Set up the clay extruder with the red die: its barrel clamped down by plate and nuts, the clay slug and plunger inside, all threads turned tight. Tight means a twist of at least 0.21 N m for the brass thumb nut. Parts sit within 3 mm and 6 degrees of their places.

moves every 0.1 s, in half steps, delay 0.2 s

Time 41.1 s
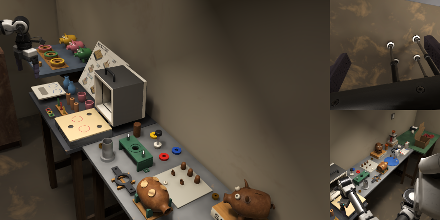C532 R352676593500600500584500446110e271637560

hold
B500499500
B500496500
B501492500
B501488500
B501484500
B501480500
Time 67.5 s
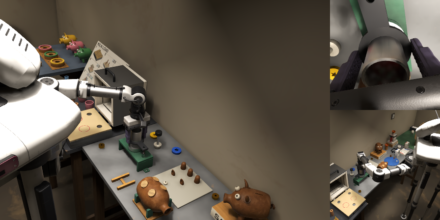C532 R485725543499600500418499443073e397659527

R500526500
R498526501
R500516500
hold
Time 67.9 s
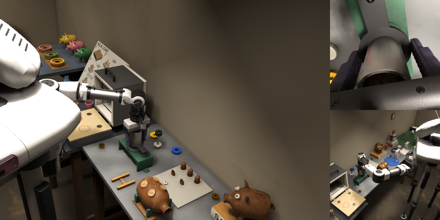C532 R485729543499600500418499443073e397661527

hold
hold
R498500501500498500516
hold
hold
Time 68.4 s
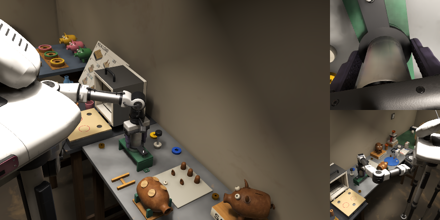C532 R485731543499600500418499442073e397663527

hold
hold
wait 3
R507462495e504476498
R517428489e514458498
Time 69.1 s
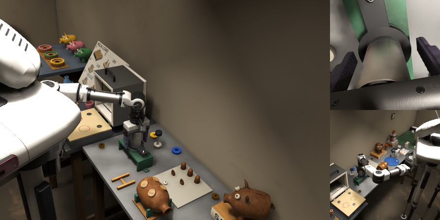C532 R484731543499600500419499442089e397663527

R540414470500498500500e530452500
R560432453497496499460e552464504
R579460441498492501460e570474507
R588486435500488500460e584488508
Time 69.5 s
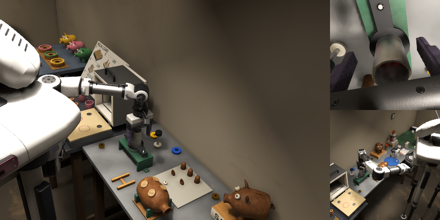C532 R489718539499600500419499441089e400656527

R590508431500486500500e587500506
R590518431499484498473e590506503
R591524433500484500500e595508499
R592524435500486500500e597508494
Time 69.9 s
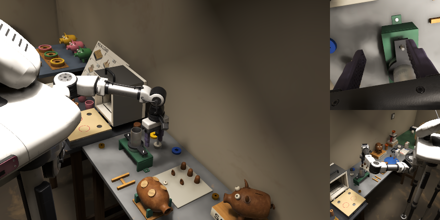C532 R507716526499600500424499435054e416653528

R593524437500486500500e599514488
R594524439499486498500e597516483
R596524440499486498500e596514477
R598524444500486500500
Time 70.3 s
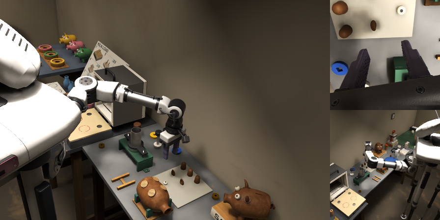C532 R526721513498600500432499427048e436655527

R598522445500484500500
R599524447502484499500e599520456
R600526449501486497500e594516450
R598528450501486497500
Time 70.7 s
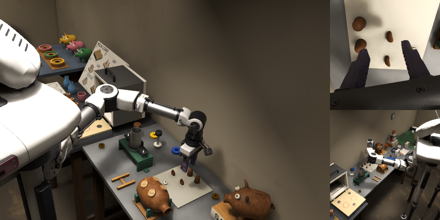C532 R546726502498600499440498420048e456659521

R595538453499486498500
R588548456500486500500
R568560467500488500500e566536442
R545562479502488499500
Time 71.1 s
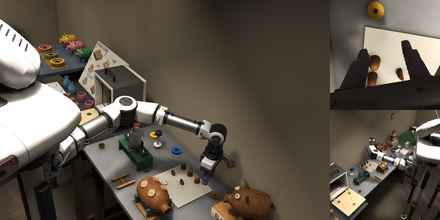C532 R565732492499600499448499414048e476664510

R523542493
hold
hold
hold
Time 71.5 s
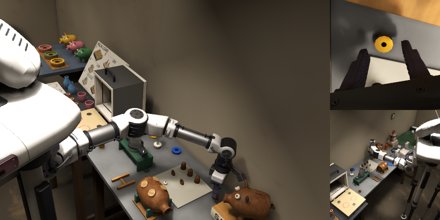C532 R574743488498600500454499411048e486671500

hold
hold
R500516500
R501534502
R501542502
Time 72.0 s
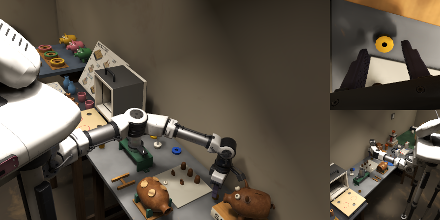C532 R574742488499600500454499411048e486671500

R501536502502500499500
R500522500
hold
hold
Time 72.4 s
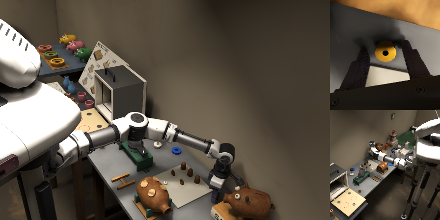C532 R574750488499600500454500411048e487675499

hold
R500500500500500500460
R500500500500500500460
R500500500500500500460
hold
R500500500500500500464
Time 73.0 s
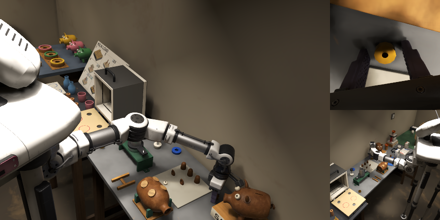C532 R574750488499600500454500411043e487675499

hold
R498482501500496500500
R498448501500490500500e497466508
R492420506500480500500e488452514
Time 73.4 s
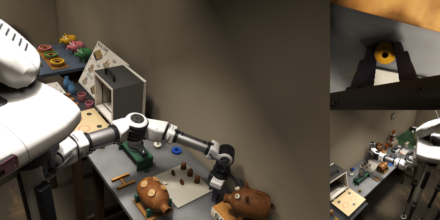C532 R574750488499600500454500411028e487675499

R479408511500470500500e475444524
R459420522498464501500
R440440532498462501500
R423460539498462501500
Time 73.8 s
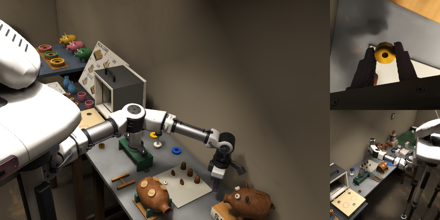C532 R571735490500600501469501405028e484667502

R417478544500462500500e418472558
R415486545500462500500e419478554
R413490546499462503500e417476546
R413490546498462501500
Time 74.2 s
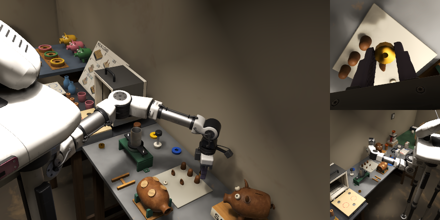C532 R556728498500600500496500400028e470660513

R413492546498462501500
R415488545500462500500e417482531
R415490545501462502500e417478524
R415488545499460503500e413476520
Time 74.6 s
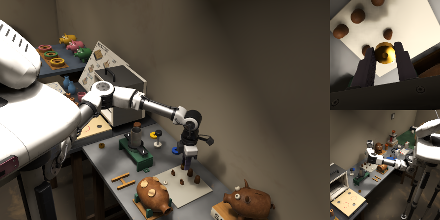C532 R538726507500600500522500403028e452656522

R413490546498460501500e411480516
R415488545500462500500e411482511
R414490543500462500500e412484507
R415490545499462503500e414484502
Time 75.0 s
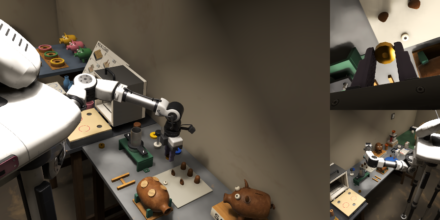C532 R520723516500600500548500413028e435652527

R413490546499462503500e414484497
R420496542501464502500e422488494
R430508536500468500500e432494494
R453514527500454500500e456496495
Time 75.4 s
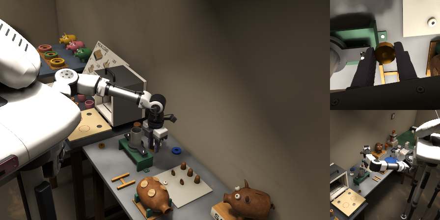C532 R503721525499600499570500429028e417649528

R478510514500426500500e481488495
R494502502501404502500e498480494
R500498500501396502500
R500500500500396500500e506478493
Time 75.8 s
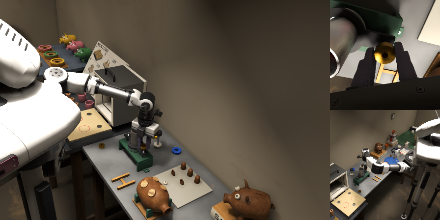C532 R495723529500600499593500463028e407647526

R500500500500396500500e500498500
R500500500500394500500
R500500500500394500500
R500500500500416500500
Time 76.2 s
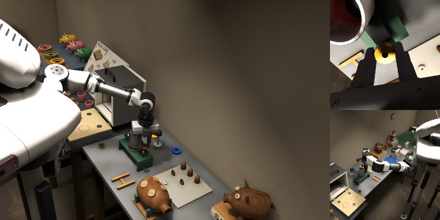C532 R494723529499600499594501534028e408644526

R502500499500456500500
hold
hold
hold
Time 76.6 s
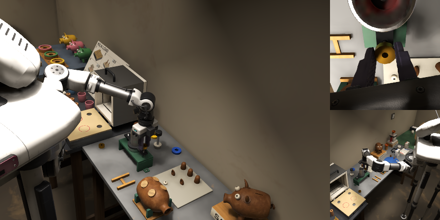C532 R495723529499600499568501573028e408643526

hold
R497506499
R497512499
R497516499
R500514500
R502512499
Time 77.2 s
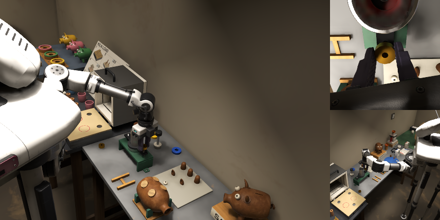C532 R494725529499600499568501573028e408644526

R502512499
hold
hold
hold
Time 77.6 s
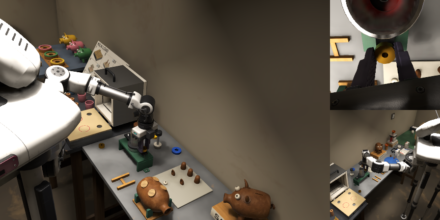C532 R494727529499600499568501573027e408646526

hold
R500502500500544500500
R500502500500590500500e497516503
R500502500500616500500
R500502500500618500500e495520504
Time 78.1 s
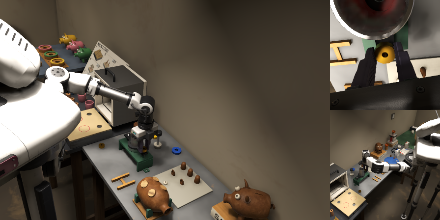C532 R494727529499600499581501559027e408646526

R500502500499618498500
R500502500499618498500e497518503
R500502500499618498500
R500502500499618498500e493520503
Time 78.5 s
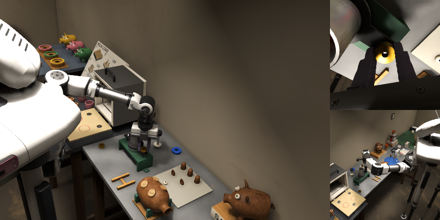C532 R494727529499600499598501482027e407651527

R500502500499618498500
R500502500499618498500e494518502
R500502500497618499500
R500502500497618499500e496512502
